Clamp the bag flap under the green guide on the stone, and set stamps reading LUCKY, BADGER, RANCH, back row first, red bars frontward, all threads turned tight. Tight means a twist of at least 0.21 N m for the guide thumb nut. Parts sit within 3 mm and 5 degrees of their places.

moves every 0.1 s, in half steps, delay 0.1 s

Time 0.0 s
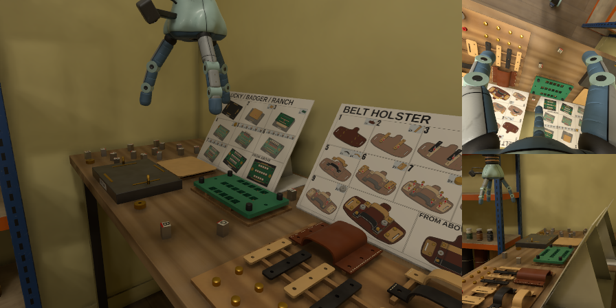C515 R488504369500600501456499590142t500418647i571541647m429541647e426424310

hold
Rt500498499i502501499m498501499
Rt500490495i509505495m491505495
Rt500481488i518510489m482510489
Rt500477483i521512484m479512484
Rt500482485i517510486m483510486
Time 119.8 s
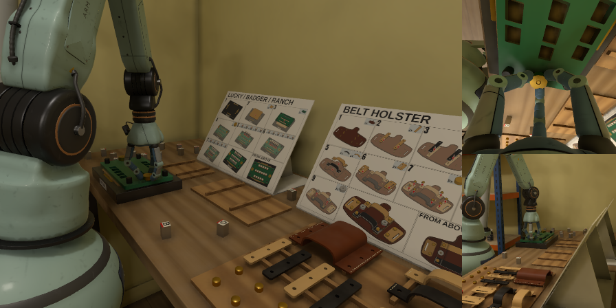C515 R446564441501600500593499537022t500481646i517508646m484511646e444428394

Rt500505498i492499497m506493497
Rt500499500i501501500m499500500
Rt500497500i502503500m497501500
Rt500496500i502503500m496501500
hold
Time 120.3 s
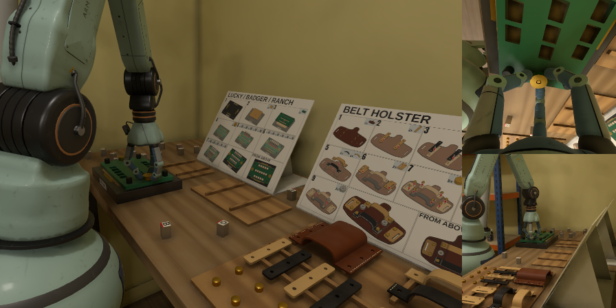C515 R446564441501600500593499536026t500479646i520508646m483512647e444428394

Rt500499500
Ri501501500m498501500
Ri501502500m498500500
Rt500499500
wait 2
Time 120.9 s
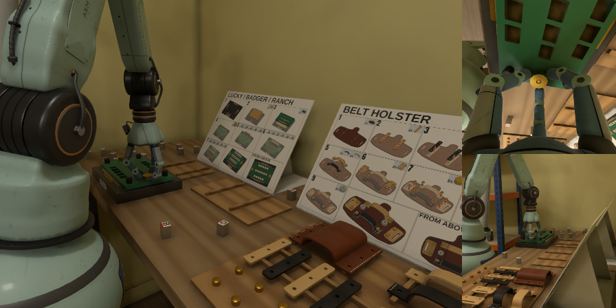C515 R446563440501600500593499536033t500476646i521512646m479513647e444428394

Ri500501500
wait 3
R500480500
R505458496m501499499
R526444476498492501500t500504499i494497498m507495497
R554442455498484501500t500499500i500499500m501499499
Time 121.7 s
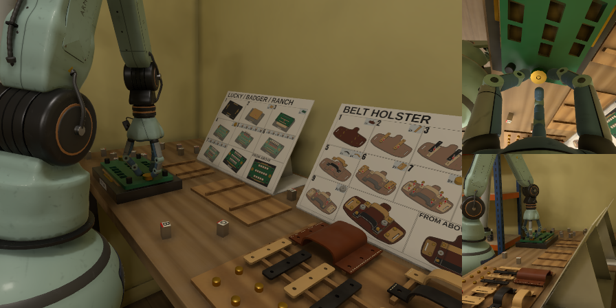C515 R446559440501600500593499536033t500475646i521512646m479513647e443426390

R577462436497476500500t500506498i492495497m508495497
R593486421497472500500t500499501i502501501m497501501
R597498417497470500500
R598500414497470497500
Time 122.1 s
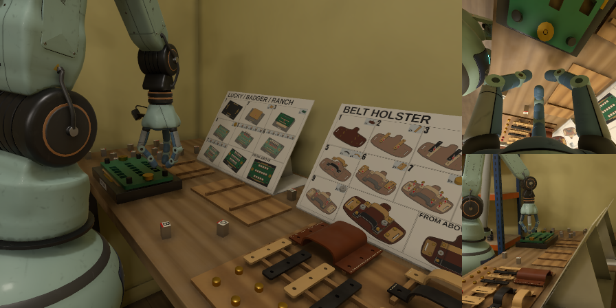C515 R462551427500600499586500551023t500479645i517509645m484509645e442423374

R598500414497470497500
R601502414496470498500
R601502414496470498500
R602502413496470498500
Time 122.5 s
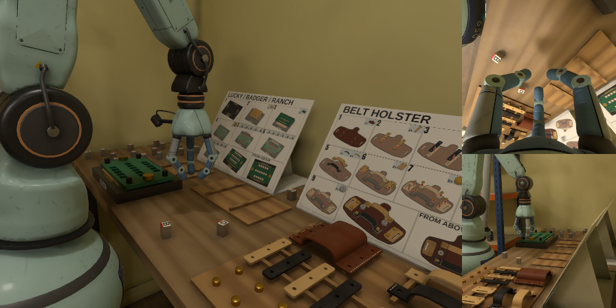C515 R483551409500600499572500569031t500476647i520512646m480511646e441422372

R601502414496470498500
R601502414496470498500
R599502413496468498500
R598500414496470498500
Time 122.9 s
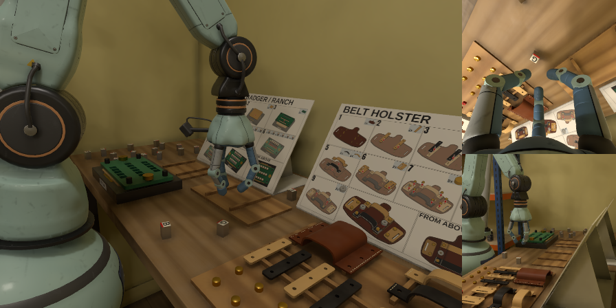C515 R505551390501600498555501584031t500476647i520512646m480511646e449424374

R601500414496470498500
R601502414494470499500
R601504414494470499500
R601502412496470498500
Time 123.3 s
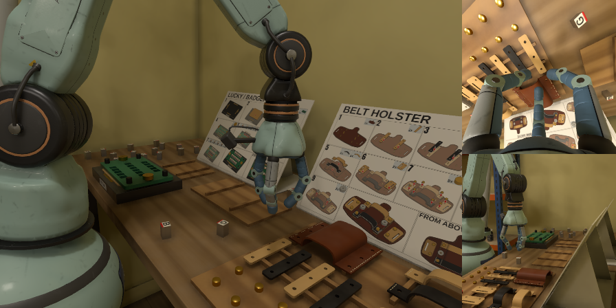C515 R526550372501600497534503594031t500476647i520512646m480511646e463428373

R599502413496470498500
R599502416497470500500
R601504414497470500500
R601504414496470498500
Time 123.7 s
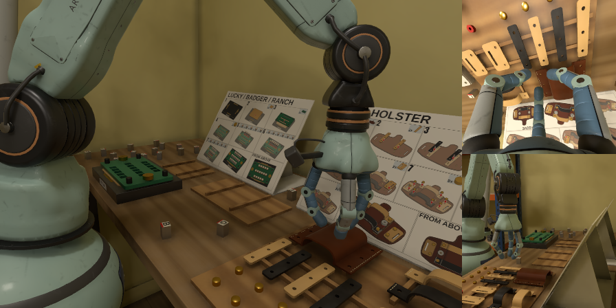C515 R548550353502600496512504599031t500476647i520512646m480511646e479436367

R601502414494470499500
R599502416496470501500
R599504416497470500500
R599504416497470500500
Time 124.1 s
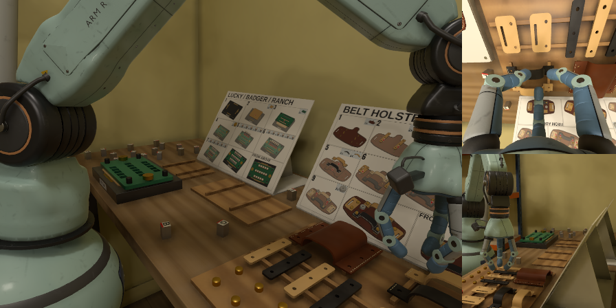C515 R570550334502600494489506599031t500476647i520512646m480511646e494448357

R601506414497470500500
R597510417497470500500
R584524428496474498500
R567538440496480498500
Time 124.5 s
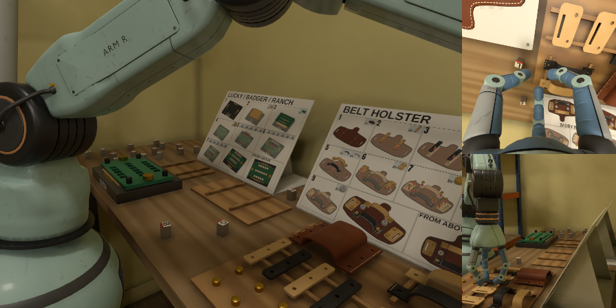C515 R592550316503600494466507594031t500476647i520512646m480511646e509470345

R542544463
R517548483499496498500
R505532496
hold
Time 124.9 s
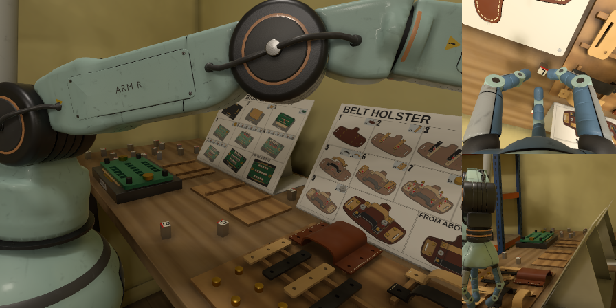C515 R601557307503600492458508590031t500476647i520512646m480511646e516491338

hold
R500502500
hold
hold
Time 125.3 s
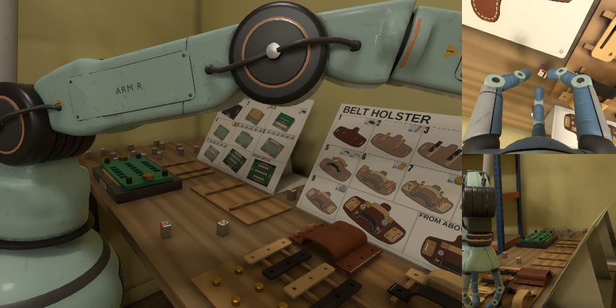C515 R601560307504600492457509590031t500476647i520512646m480511646e516491339

R498520507
R495538512501498502500t500505500i496498500m504499500
R496544508
R500542503t500505500i496498500m504498500
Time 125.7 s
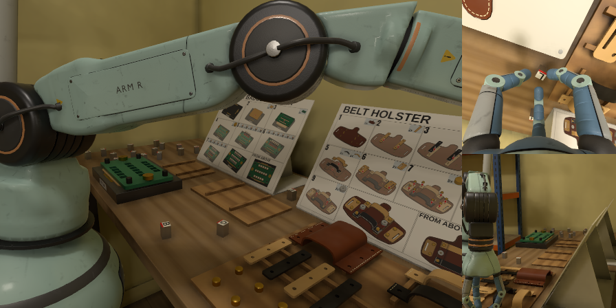C515 R601564308504600492457508590030t500477647i520511646m480511646e517490339

R500528500t500505500i496498500m503498500
Rt500505500i496498500m503498500
Rt500505500i499500500m499500500
Rt500502499i498499499m502499499
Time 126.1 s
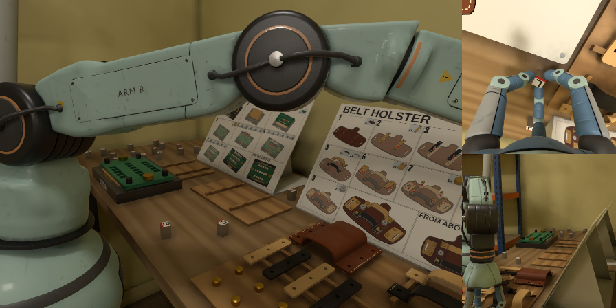C515 R600570309503600493457508590020t500484647i516509647m483509647e517493339

Rt500504497i493496496m506497497
Rt500506496i489494494m511494494
R500496500m511495495
R500476503t500504499i492497497m508496497
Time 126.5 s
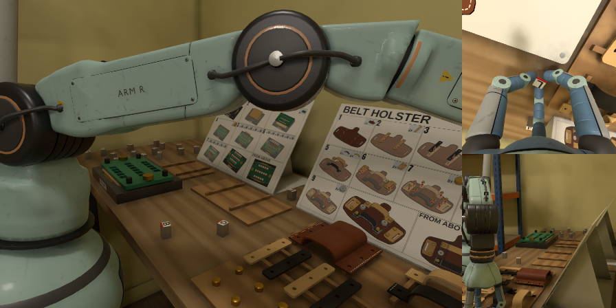C515 R600570309503600493457508590017t500486646i515508646m484509646e517492339

R497452505m508497497
R484424518500498500500
R467408538t500504498
R441426564500498500500
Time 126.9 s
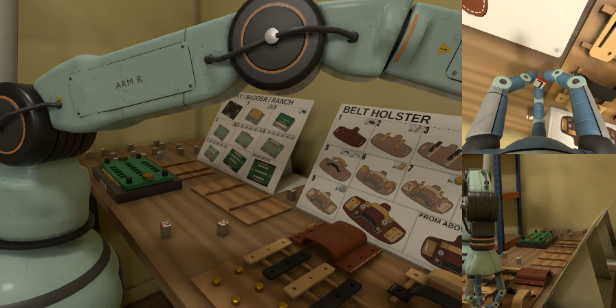C515 R599560310504600493456508589017t500486646i515508646m484509646e515484341

R419456585
R409482594501498502500t500505498i490496496m510496496
R406496596501496502500t500506497i489495495m511495495
R406502596m512495494
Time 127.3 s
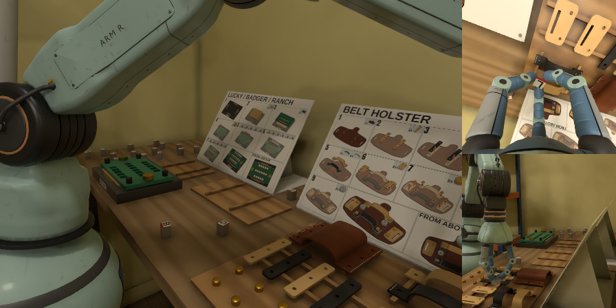C515 R583549328505600493455509589017t500486646i515508646m484509646e502457353

R404502597500498503500
R403500596500496503500i489496494
R406500593i488496494
R406502596501496502500
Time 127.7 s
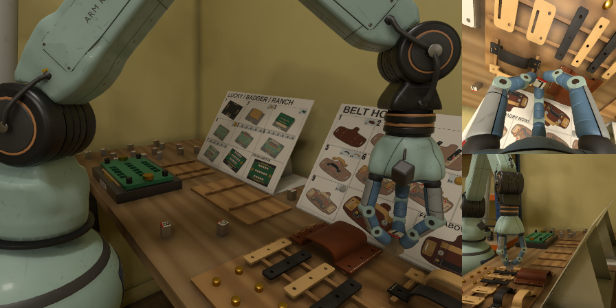C515 R562549349505600492453509588016t500487646i515508646m485509646e487441365

R406502596
R407500595503498503500
R407500598503496503500
R407500598
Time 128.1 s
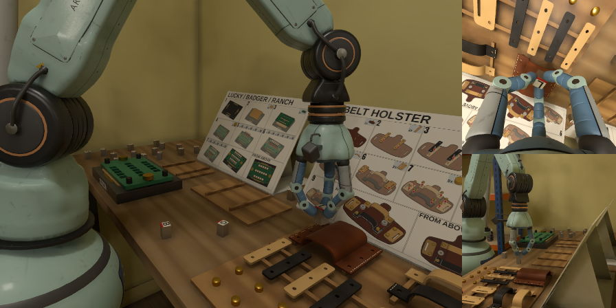C515 R541550370505600493451509587016t500487646i514509646m484509646e471432373

R404500597500498503500
R407500595500496503500
R407500598501496502500
R405500599
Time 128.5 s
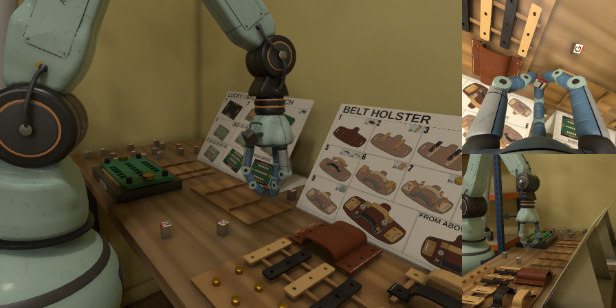C515 R520550391505600492448509585016t500487646i514509646m484509646e458427377

R405500599501498502500
R405500599501496502500
R405502599501496502500
R405502599
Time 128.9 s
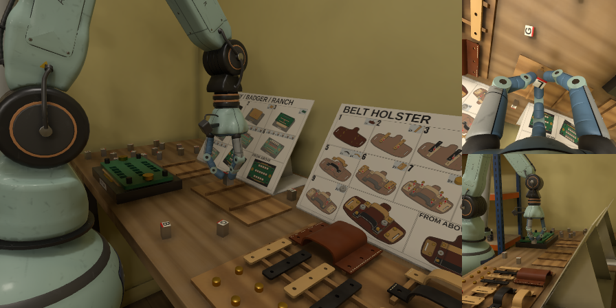C515 R499550412505600492446509584016t500487646i514509646m484509646e449425379

R407500600503498503500t500505498m512496495
R405500602503496503500
R405500599501496502500
R404500600m513496494
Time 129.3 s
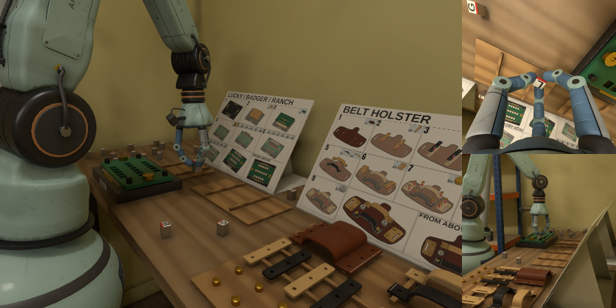C515 R478550433505600493444509583016t500487646i514509646m484509646e447426384

R405500602501496502500
R407502600
R407502598503498503500
R407502598503498503500
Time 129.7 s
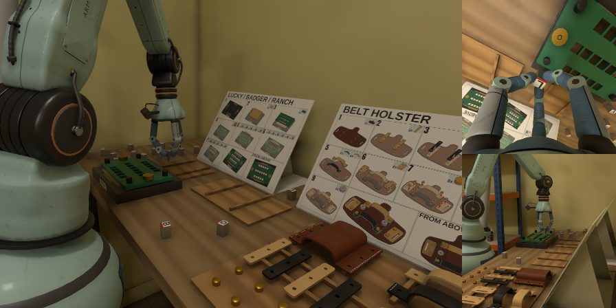C515 R457550454506600493442509581016t500487646i514509646m485509646e445429396

R412502591501496502500
R429504574
R446508557
R459516544
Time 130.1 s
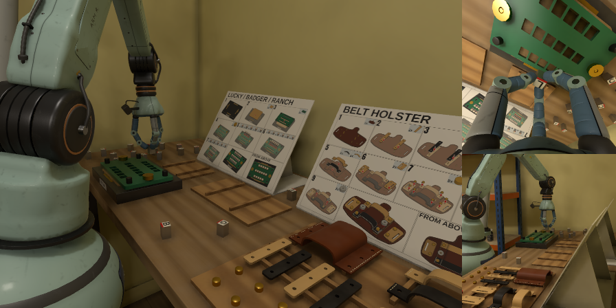C515 R439550473506600493441509580016t500487646i515509646m485509646e440434409

R468526534501498502500t500501499i491499496m510498496
R482536520
R497538505m511497495
R503524497i491498496
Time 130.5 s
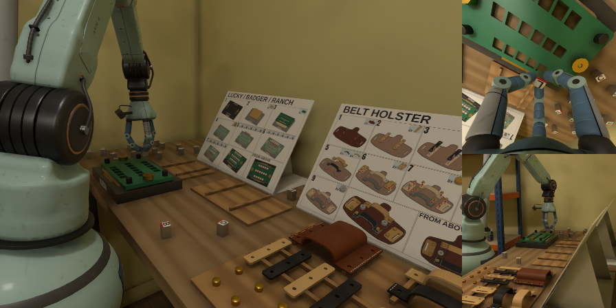C515 R431555480505600493440508579017t500486646i515509646m485509646e437439417

hold
hold
hold
hold
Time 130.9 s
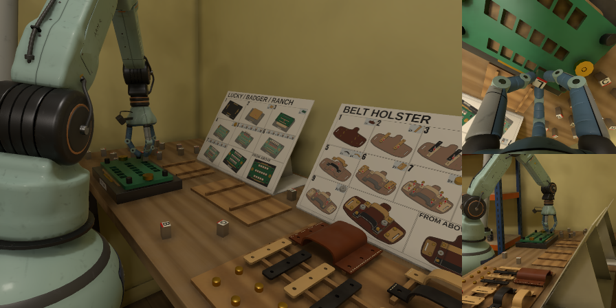C515 R432558480505600494440508580017t500486646i515509646m485509646e437440418

R499502498503502503500
R497504497505502503500
R497504497504502502500
hold
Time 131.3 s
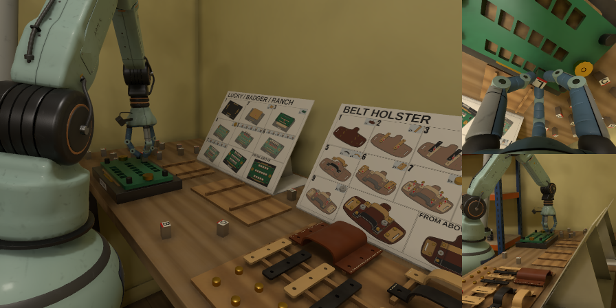C515 R432559479503600496441505580017t500486646i515509646m485509646e437440418

R500506500
R500512500
R500514500
R500514500t500501500
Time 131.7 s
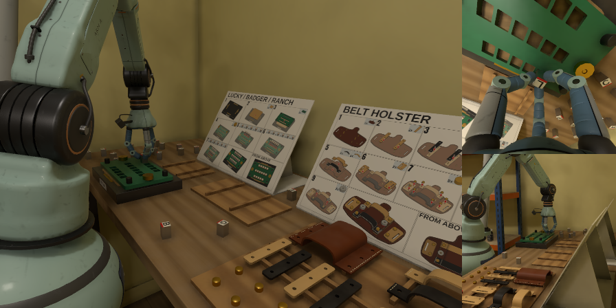C515 R431561479503600496441505581017t500486646i515509646m485509646e437440418

hold
hold
R500500500
hold
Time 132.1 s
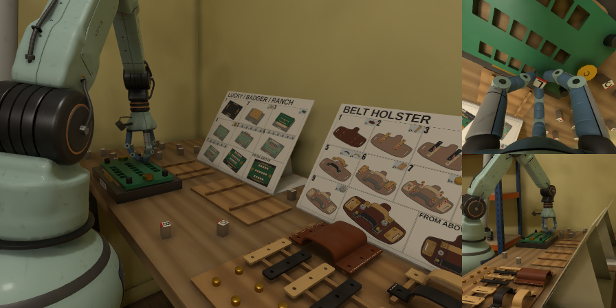C515 R431562479503600496441505581017t500486646i515509646m485509646e437441419

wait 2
Ri495499499m506498498
Rt500501500i499500500m501500500
Rt500498500i502501500m498501500
Rt500496500i503502500m497502500
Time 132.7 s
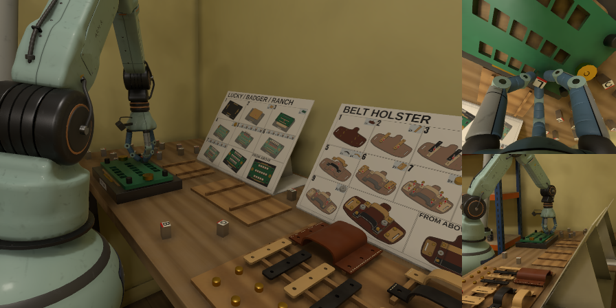C515 R431562479503600496441505581018t500486646i516509647m484509646e437441419

hold
Ri501501500
Rt500497500m501500500
hold
Rm501500500
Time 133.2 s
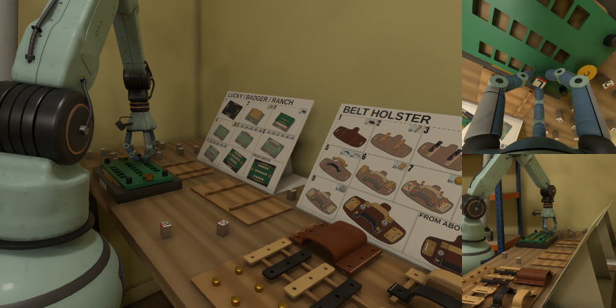C515 R431562479503600496441505581025t500481646i518510647m482511646e437441419

hold
Rm499500500
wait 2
R500480500
R501460504500504500500t500497500i502501500m498501500
R509448524503524500500
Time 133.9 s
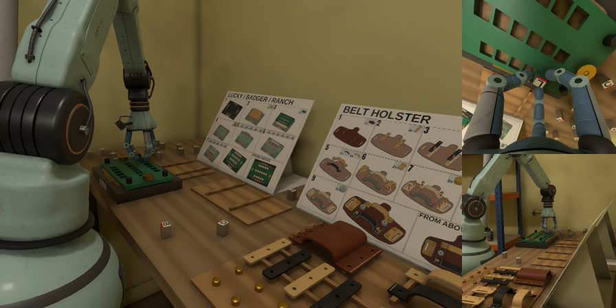C515 R431561479503600496441505581026t500479646i518510647m482511646e437440418

R520448543507550499500
R534466563509576498500
R542486577510594500500
R543498581511598501500
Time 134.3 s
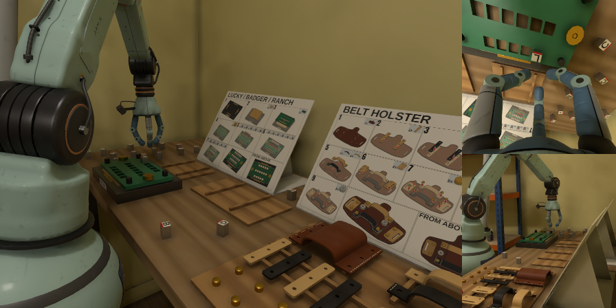C515 R436551488503600499473501596030t500477646i520511647m480512646e439440418

R543500581511600501500
R545502580511602504500
R546502581511602504500
R545500580512600505500
